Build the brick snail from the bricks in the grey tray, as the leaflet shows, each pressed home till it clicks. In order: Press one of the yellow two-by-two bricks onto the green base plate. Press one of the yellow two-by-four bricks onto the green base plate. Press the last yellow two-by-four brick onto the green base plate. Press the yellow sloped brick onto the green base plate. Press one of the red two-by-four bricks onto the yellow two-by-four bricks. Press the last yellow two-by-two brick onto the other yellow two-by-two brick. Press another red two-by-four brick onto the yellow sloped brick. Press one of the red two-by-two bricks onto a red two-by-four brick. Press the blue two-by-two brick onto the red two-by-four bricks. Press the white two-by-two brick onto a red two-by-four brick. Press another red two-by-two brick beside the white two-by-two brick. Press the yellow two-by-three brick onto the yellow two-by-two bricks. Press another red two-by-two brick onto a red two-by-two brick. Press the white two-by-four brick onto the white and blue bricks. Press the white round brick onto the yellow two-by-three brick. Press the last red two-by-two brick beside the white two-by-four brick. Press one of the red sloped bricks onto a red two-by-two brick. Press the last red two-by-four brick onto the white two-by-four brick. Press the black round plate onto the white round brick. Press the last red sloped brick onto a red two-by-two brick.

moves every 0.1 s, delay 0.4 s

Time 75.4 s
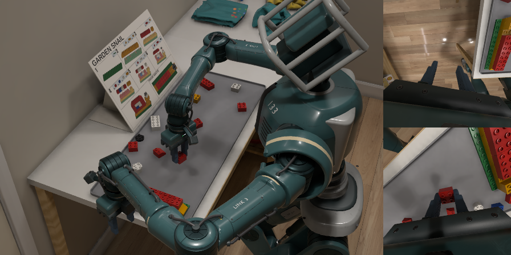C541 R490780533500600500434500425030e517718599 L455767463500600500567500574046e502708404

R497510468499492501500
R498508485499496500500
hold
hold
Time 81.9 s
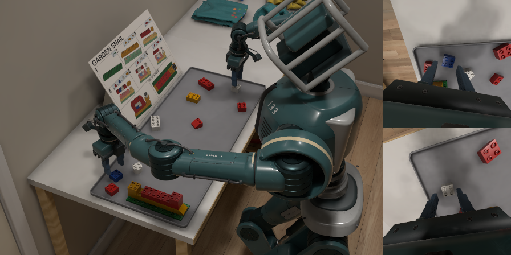C541 R545788656500600500457500410046e614710641 L440787536500600500567500575046e484719476

L501514500
hold
L500502500
hold
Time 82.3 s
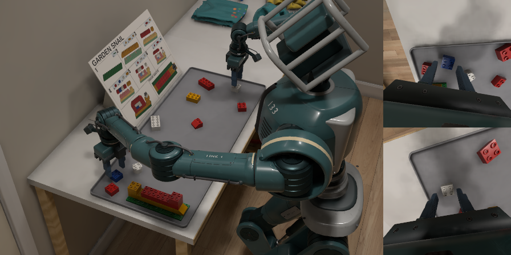C541 R545788656501600500457501410046e614710641 L441793537500600500567500575046e485723478

L500500500500500500473
L500501500
hold
hold
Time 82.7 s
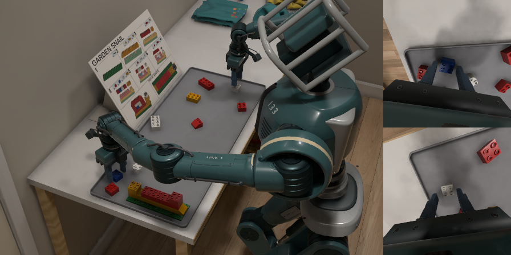C541 R545788656501600500457501410046e614710641 L441796537500600500567500575046e486724478

hold
hold
hold
hold
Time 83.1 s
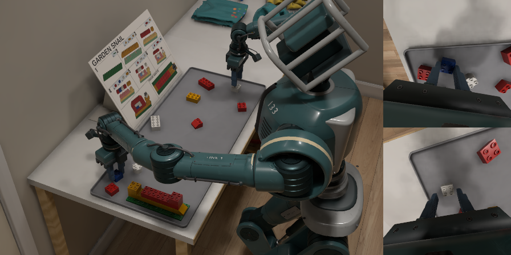C541 R545788656501600500457500410046e614710641 L441796537500600500567500575030e486724478

L502488498e496489494
L506475496500499500500
L516465487500496500500
L529464479500494499500
L538469471500492499500
L544477467500491499500e498484448
L546485466500491499500e502487450
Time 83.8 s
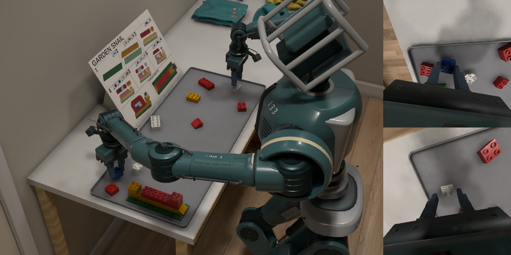C541 R545788656501600500457500410046e614710641 L443789535499600500566500575030e483718471

L547490465500490499500e506491452
L547497465500490499500e508496457
L544503467500491499500e509500463
L533508476500493499500e507503474
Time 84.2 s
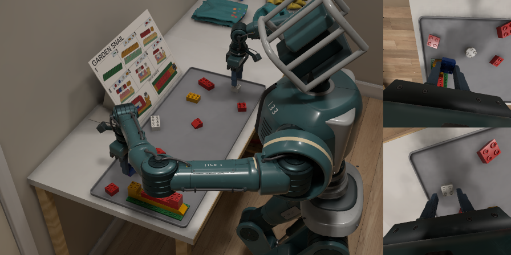C541 R545788656501600500457500410046e614710641 L461776521499600500555500583030e482711448

L521512485500495499500e505505485
L511509492
L504504497
hold
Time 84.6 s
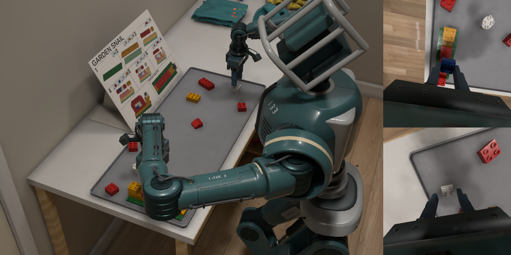C541 R545788656501600500457500410046e614710641 L477775509499600501545500589030e485710433

hold
hold
hold
L500508499
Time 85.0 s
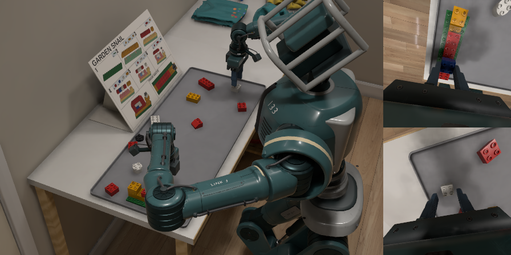C541 R545788656501600500457500410046e614710641 L481778506500600501542500591030e486711431

L500514498499501500500
L501513498
L503508498
L503506498
L502506498
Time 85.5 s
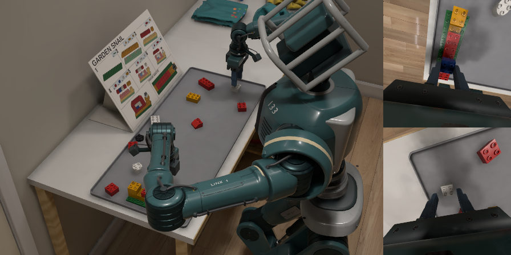C541 R545788656501600500457500410046e614710641 L481781505500600500543500590030e486712431

L502507499
L502508499
L502510499
L502512498
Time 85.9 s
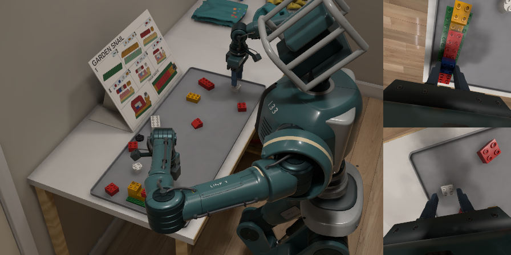C541 R545788656500600500457500410046e614710641 L482783505500600500543500590030e486713431

L502515498
L502518498
L502522498
L502525498
R498500500500500500500 L502525498
hold
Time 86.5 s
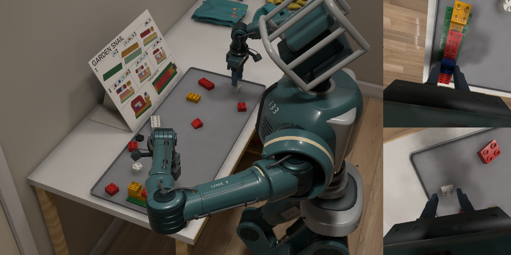C541 R545788656500600500457500410046e614710641 L482783505499600501543500590030e486714431

hold
hold
L502511499499500498500
L502503499
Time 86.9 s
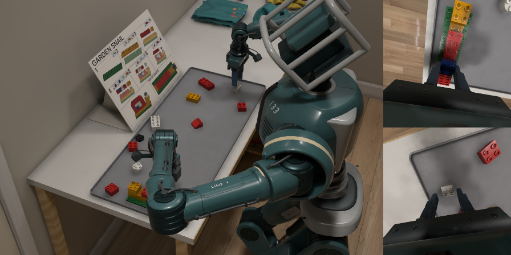C541 R545788656500600500457500410046e614710641 L482784505498600501543500590030e486714431

R499500500 L502502499
hold
L502504499
L502505499
L502506499
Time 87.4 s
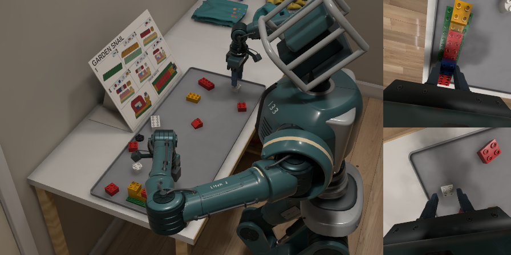C541 R545788656500600500457500410046e614710641 L482784505499600500543500590030e486714431

L502508499
L502509499
L502511499
L502514499
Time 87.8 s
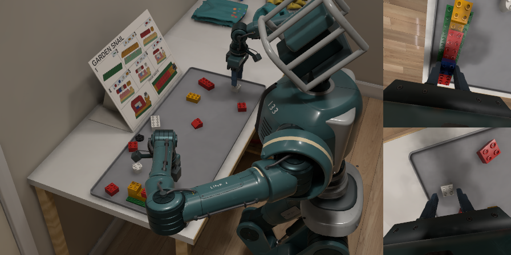C541 R545788656500600500457500410046e614710641 L482784505499600501543500590030e486714430

L502517499
L502521499
L502524499e499507504
L502525498
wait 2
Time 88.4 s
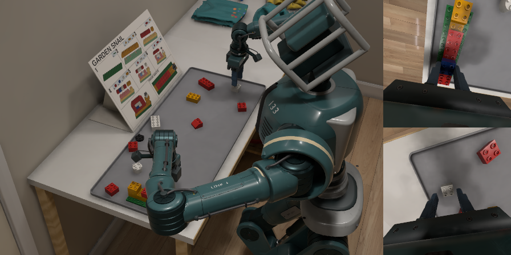C541 R545788656500600500457500410046e614710641 L482784505499600501543500590030e486715431

L502511499
L501500499
L502498500
hold
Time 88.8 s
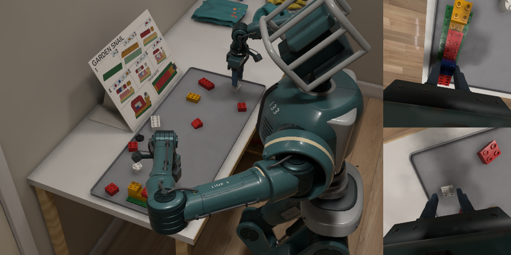C541 R545788656500600500457500410046e614710641 L482784505499600501543499590030e486714431

L501500500
L501503499
L501504499
L500504500
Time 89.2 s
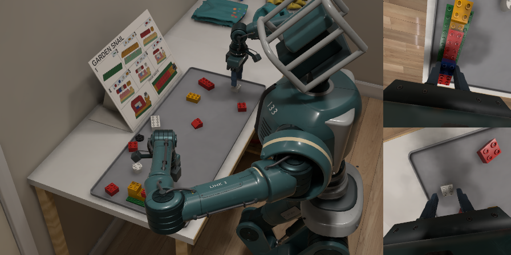C541 R545788656500600500457500410046e615710641 L483784505500600500543500590030e486714431

L500505500
L500506500
L500509499
L500511499
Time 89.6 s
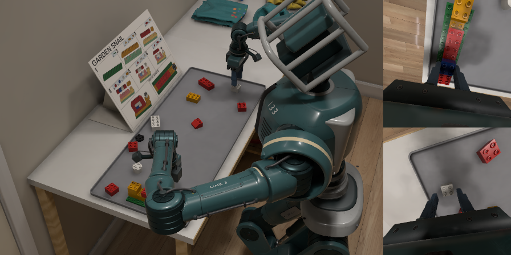C541 R545788656500600500457500410046e614710641 L483785505500600500543500590030e486714431

L500514499
L500517499
L500517499
L500517499
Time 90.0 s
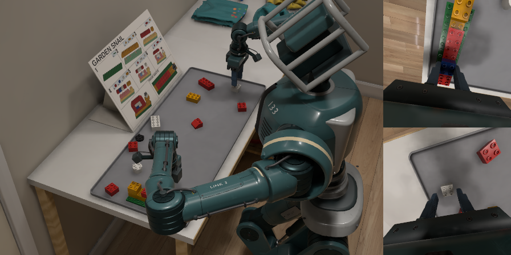C541 R545788656500600500457500410046e614710641 L483785505500600500543500590030e486715431

hold
hold
R498511500500501500500 L500510499
R498521499500502500500 L500504499499500498507
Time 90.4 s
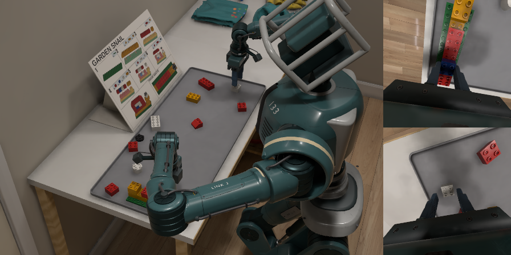C541 R545788656500600500457500410046e614710641 L483785505499600501543499590030e486715430

R498521499 L500502500
R499513500 L500501500
R500507500
hold
hold
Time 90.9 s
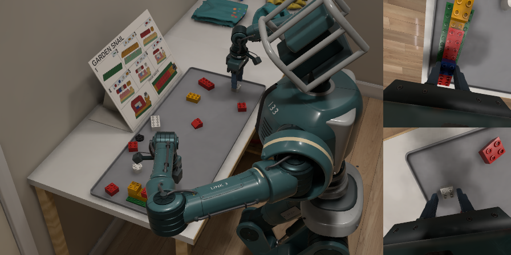C541 R545793656500600500455500411046e612711642 L483785505500600501543499590031e486715430

R500500500500500500474 L500501500499500500510
hold
hold
R500501500 L500501500
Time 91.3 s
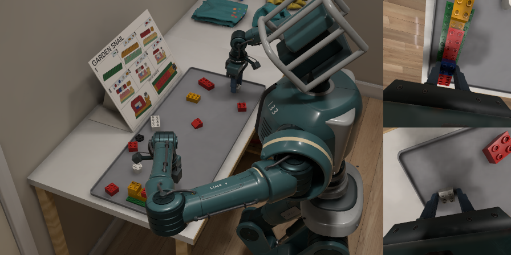C541 R545796656500600500455500411046e612711642 L483785505500600501543499590031e486715430

hold
hold
R496489493 L502489500500500500505
R492477484 L506476499
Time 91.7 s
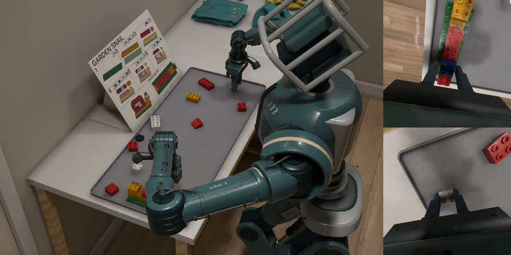C541 R545796656500600500455500411030e612711642 L483786505500600500543500590041e486715431

R484472467e502498499 L517465497e502481494
R477475452e488503504 L529462496e502479493
R471480444 L539467495e503481495
R471484442e467504508 L544477494
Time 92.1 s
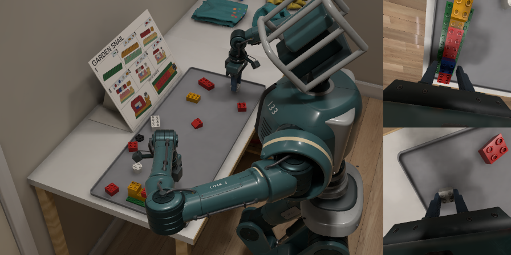C541 R543791652500600500455500411030e612710642 L484781505500600500543500590046e486713430

R471487441500499499500e459501508 L537489495
R470488440e451501507 L526498497
R470491440e447503504 L514504498e499506500
R470491440e441503499
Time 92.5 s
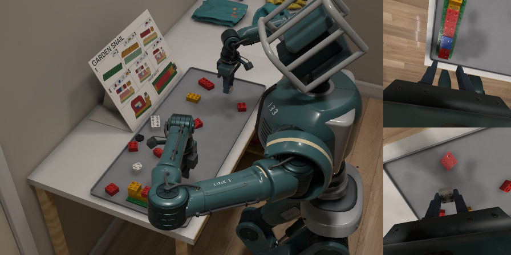C541 R530781627500600501455500411030e604712644 L501766502500600500543500590046e488705428

R470492440e437501494
R470493440e434501487
R470494439500499501500e433500480
R470495439
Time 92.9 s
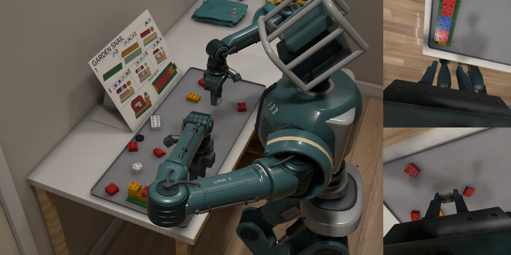C541 R518777601500600500456501410030e581713645 L506767501500600500543500590046e487705428

R470495440
R470496440
R470496439
R470497438
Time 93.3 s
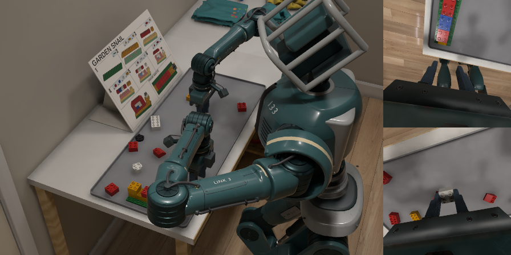C541 R507775579500600501456501410030e552713637 L506767501500600500543500590046e487705428

R470498439e456497448
R470499440e462498445
R469499440500499501500
R469501439
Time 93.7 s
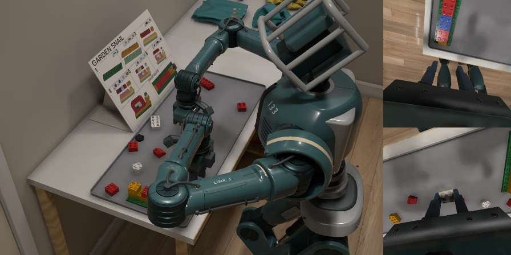C541 R492773550500600500456500410030e529714619 L506767501500600500543500590046e487705429

R470504440
R472506443
R478511458
R486514475
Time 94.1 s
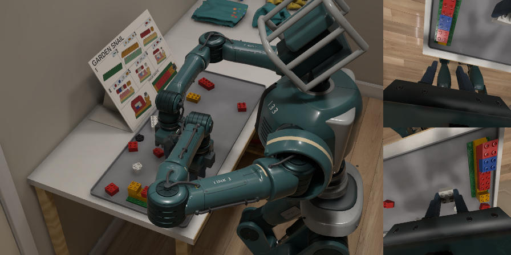C541 R480773524501600501457501410030e514714593 L506767501500600500543500590046e487705429

R492511490 L500500501
hold
hold
R500500501
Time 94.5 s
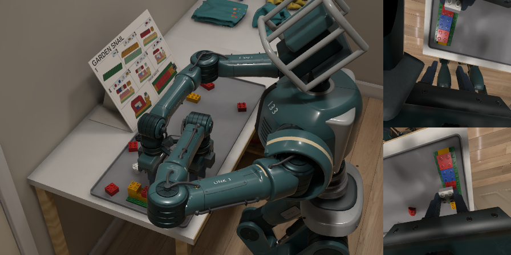C541 R472777508500600501457501410030e510716572 L506767501500600500543500590046e487705428

hold
hold
R502507500
R504514499
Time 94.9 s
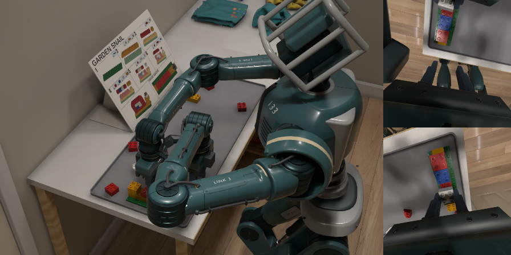C541 R471778508500600500457500410030e510717571 L506767502500600500543500590046e487705429

R505514499
R504509499500499500500
R502505499
R501504499
R501504500
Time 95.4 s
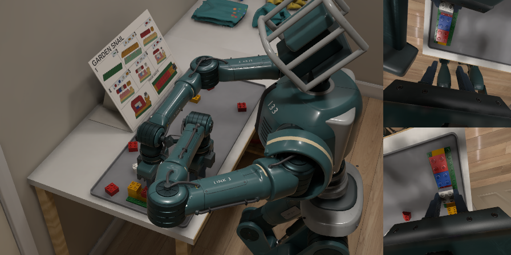C541 R473783507500600500457500410030e511719571 L506767502500600500543500590046e487705429

R501504500
R501504500
R500506500
R500508500
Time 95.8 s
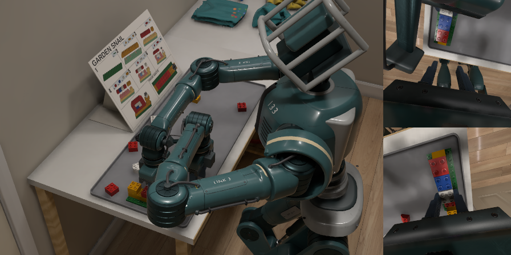C541 R474784507500600500458500409030e511720571 L506767502500600500543500590046e487705429

R501510500
R501512500
R501515500
R501516500
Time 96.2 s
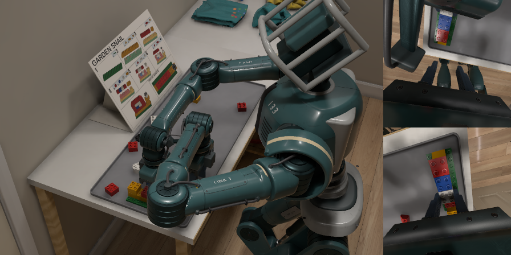C541 R474785507500600500458500409030e511721571 L506767502500600500543500590046e487705429

hold
hold
R501509500
R501504500500500499507
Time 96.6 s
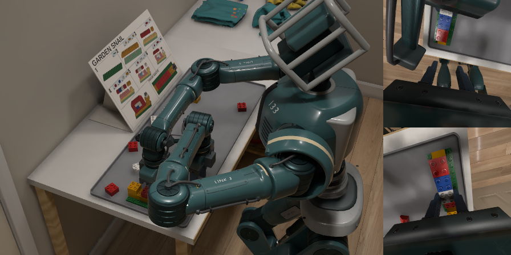C541 R473785507499600500458500409030e511721571 L506767502500600500543500590046e487705429

R501502500
R501501500500500500510
hold
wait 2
R500498500500500499505
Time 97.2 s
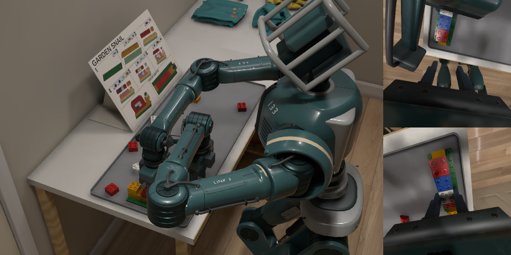C541 R474785507500600500458500409040e511721572 L506767501500600500543500590046e487705429

R500486500
R500473503500498500500
R503468517500489500500
R507472532500479500500
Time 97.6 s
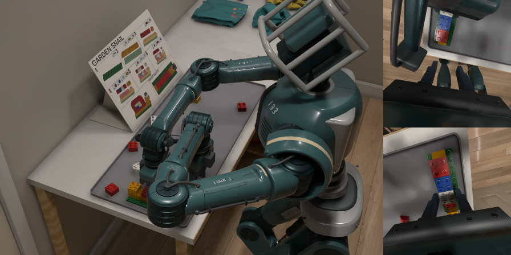C541 R474785507500600500458500409045e511721572 L506767502500600500543500590046e487705429

R510481542500472500500
R511489546500469500500
R511495547500468499500
R511498548500467499500
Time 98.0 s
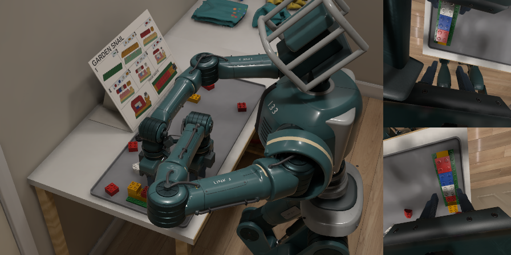C541 R475774512500600500468500405046e511714580 L506767501500600500543500590046e487705429

R511499547500467499500
R511500547500468499500 L498499500
R511501547500468499500 L490495503501495500500
R510502547500468500500 L480492506501489500500
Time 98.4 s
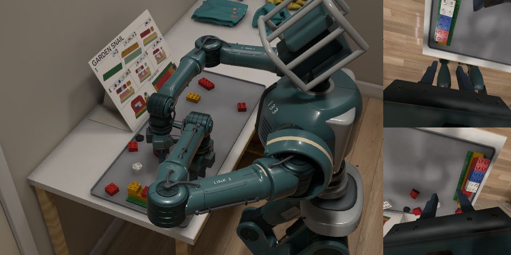C541 R479770531500600500513500401046e517712599 L506767502500600500543500590046e487705429

R510503547500468500500 L467493510500481500500
R511504548500467499500 L456497513500476500500
R511505548500467499500 L450501514500473501500
R511505547500468499500 L449504514500473501500
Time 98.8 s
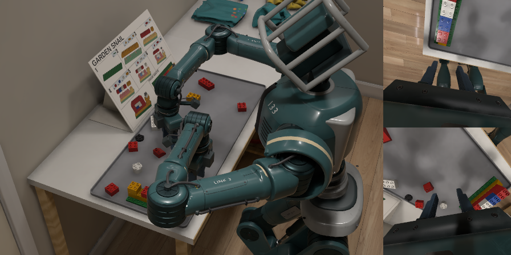C541 R484770554500600499561500421046e526712616 L502765503500600501536499593046e487704428

R511505546500468500500 L450506514500473501500e494502519
R511506547500467500500 L450508514500473501500e494501521
R510506547500468500500 L450511514500473501500e494504523
R510507548500468500500 L450513514501473501500e494509525
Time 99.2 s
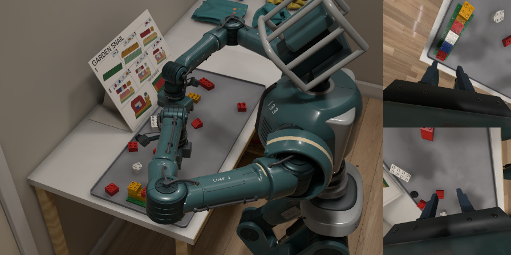C541 R489772574500600499591500458046e540713629 L482765509500600500500500600046e486705433

R510507547500468500500 L451516514501474501500e495509527
R511508547500467500500e529498512 L452520514500474501500
R511509547500467500500 L455526513500476501500
R510509547500468500500 L461532511500479501500
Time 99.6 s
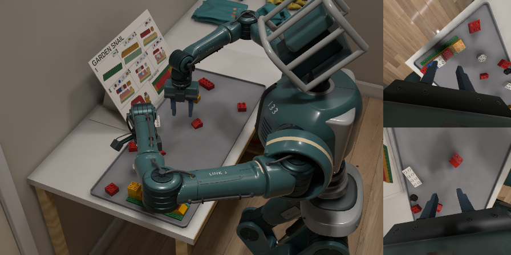C541 R493774591500600499600500498046e554713638 L463769514501600500465501594046e483707443

R510510546500468500500 L473532507500486502500
R511511546500468500500 L485527504500492502500
R511514545500468500500 L494515502
R509515542500470500500 L498506501
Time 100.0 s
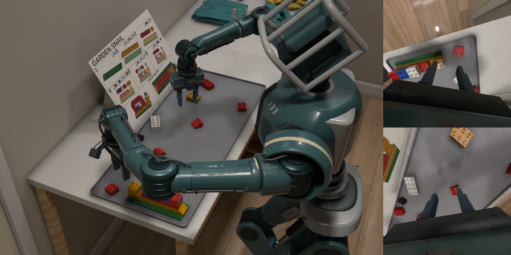C541 R498778612500600499590500544046e567713643 L444778520501600500434501575046e482713457

R507516532501477500500
R505515521501485500500
R503510510
R501504503500498500500
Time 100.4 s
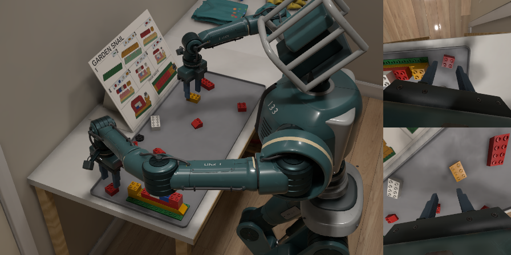C541 R502784633500600499556501583046e575714645 L438788521500600500426500568046e482718462

hold
hold
L500511502
L499521504500501500500
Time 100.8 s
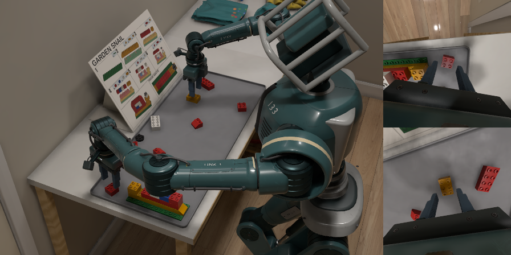C541 R504788639500600500545500590046e576715645 L439788522500600500427500568046e482718461

L500522503
L499514501500501500500
R500499500
L500502500
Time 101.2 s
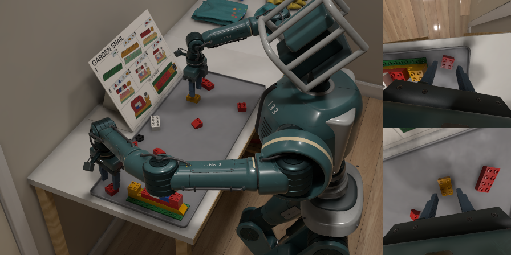C541 R504788639500600500545500589046e576715645 L439792522500600500427500568046e482720463

hold
L500500500500500500473
L500500500
hold
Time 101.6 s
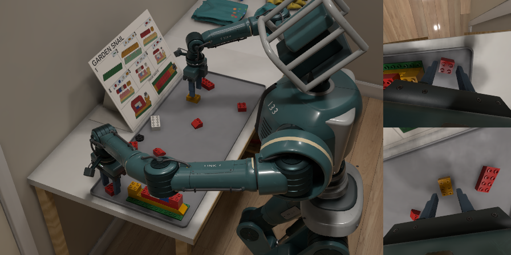C541 R504788639500600500545500589046e576715645 L438796523500600500428500569046e483722464

L500501500
hold
hold
hold
